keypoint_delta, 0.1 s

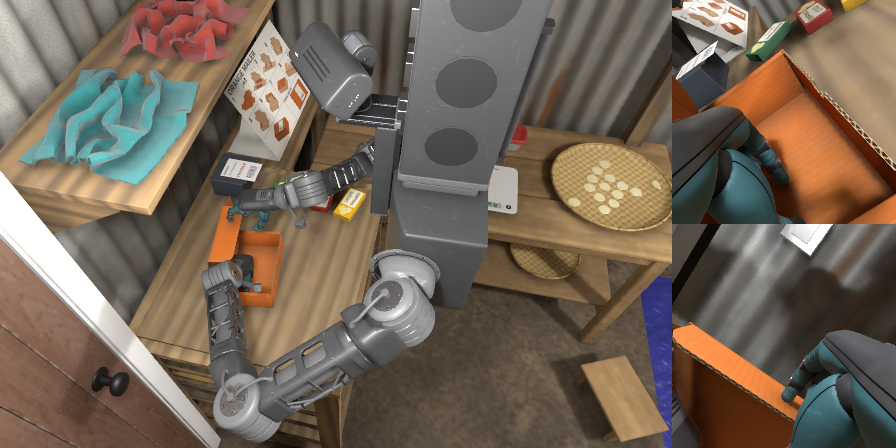R -258 1011 766, -46 89 4, -88 -46 5, 35, tips 15 11 125, 15 78 125, 6 43 74, -10 40 66. L -263 1189 692, 0 100 1, -8 1 -100, 19, tips 14 -23 124, 15 -70 125, 7 -43 74, -10 -40 66. Base. Camera 1216, -1 80 60, 100 2 0

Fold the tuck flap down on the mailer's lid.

R472517502496498500504502500t500500500i501498500m500500500r500500500 L503513496499499488501500510t501509501i499496500m500500500r500500500 B500500500
